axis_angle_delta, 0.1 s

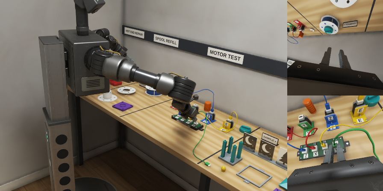R 610 -273 862, 66 18 -73, 26 -97 0, 12. L 508 405 1044, 74 -20 -64, 26 97 0, 26. Base. Camera -328 -1478 1615, 41 83 -38, 90 -44 3

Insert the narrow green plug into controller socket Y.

right position: 1.1 0.3 -0.2; rotation: -0.91 0.02 -0.41 0.1; gripper: 0.0
left position: 0.0 0.0 0.0
base: 0.0 0.0 0.0
